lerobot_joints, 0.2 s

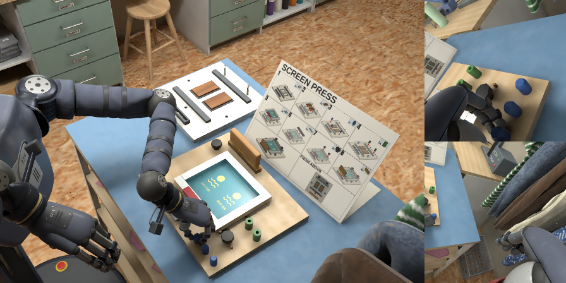R joints 122 58 -68 131 -80 105 -106, 362 -201 1199, 0 0 -100, 100 0 0, 96, tips 15 -12 123, 21 106 124, 4 106 125, -13 107 122, -28 104 102. L joints 74 25 -84 110 38 -94 88, 526 37 897, 0 0 -100, -99 -13 0, 13, tips 15 -32 124, 24 -60 126, 6 -60 125, -10 -42 56, -22 -41 51. Torso joints 659. Base. Camera 659 -585 1933, -10 68 -72, 99 15 0
{"right_j1.pos": 121.6, "right_j2.pos": 58.4, "right_j3.pos": -67.5, "right_j4.pos": 131.4, "right_j5.pos": -80.0, "right_j6.pos": 105.2, "right_j7.pos": -106.2, "right_grip.pos": 100, "right_thumb_x.pos": 14.9, "right_thumb_y.pos": -12.1, "right_thumb_z.pos": 123.1, "right_index_x.pos": 21.1, "right_index_y.pos": 105.7, "right_index_z.pos": 124.2, "right_middle_x.pos": 3.9, "right_middle_y.pos": 106.3, "right_middle_z.pos": 125.3, "right_ring_x.pos": -12.5, "right_ring_y.pos": 106.7, "right_ring_z.pos": 121.6, "right_little_x.pos": -28.1, "right_little_y.pos": 104.4, "right_little_z.pos": 102.2, "left_j1.pos": 73.6, "left_j2.pos": 24.7, "left_j3.pos": -83.9, "left_j4.pos": 109.7, "left_j5.pos": 38.5, "left_j6.pos": -93.6, "left_j7.pos": 88.4, "left_grip.pos": 13, "left_thumb_x.pos": 15.2, "left_thumb_y.pos": -32.0, "left_thumb_z.pos": 124.0, "left_index_x.pos": 23.7, "left_index_y.pos": -59.8, "left_index_z.pos": 125.5, "left_middle_x.pos": 6.4, "left_middle_y.pos": -59.6, "left_middle_z.pos": 125.1, "left_ring_x.pos": -9.7, "left_ring_y.pos": -41.7, "left_ring_z.pos": 56.3, "left_little_x.pos": -21.8, "left_little_y.pos": -41.1, "left_little_z.pos": 51.1, "t1.pos": 659.5, "forward.pos": 0.0, "left.pos": 0.0, "turn_left.pos": 0.0}

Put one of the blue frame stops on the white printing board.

{"right_j1.pos": 121.6, "right_j2.pos": 58.5, "right_j3.pos": -67.5, "right_j4.pos": 131.5, "right_j5.pos": -80.0, "right_j6.pos": 105.2, "right_j7.pos": -106.2, "right_grip.pos": 100, "right_thumb_x.pos": 14.9, "right_thumb_y.pos": -12.0, "right_thumb_z.pos": 123.1, "right_index_x.pos": 21.1, "right_index_y.pos": 105.6, "right_index_z.pos": 124.3, "right_middle_x.pos": 3.9, "right_middle_y.pos": 106.3, "right_middle_z.pos": 125.3, "right_ring_x.pos": -12.6, "right_ring_y.pos": 106.7, "right_ring_z.pos": 121.6, "right_little_x.pos": -28.2, "right_little_y.pos": 104.3, "right_little_z.pos": 102.2, "left_j1.pos": 74.7, "left_j2.pos": 24.9, "left_j3.pos": -82.6, "left_j4.pos": 110.4, "left_j5.pos": 40.0, "left_j6.pos": -94.9, "left_j7.pos": 87.8, "left_grip.pos": 0, "left_thumb_x.pos": 16.7, "left_thumb_y.pos": -43.1, "left_thumb_z.pos": 121.0, "left_index_x.pos": 22.7, "left_index_y.pos": -52.7, "left_index_z.pos": 123.2, "left_middle_x.pos": 6.4, "left_middle_y.pos": -53.5, "left_middle_z.pos": 123.1, "left_ring_x.pos": -10.7, "left_ring_y.pos": -43.0, "left_ring_z.pos": 55.5, "left_little_x.pos": -21.5, "left_little_y.pos": -41.1, "left_little_z.pos": 51.0, "t1.pos": 659.5, "forward.pos": 0.0, "left.pos": 0.0, "turn_left.pos": 0.0}
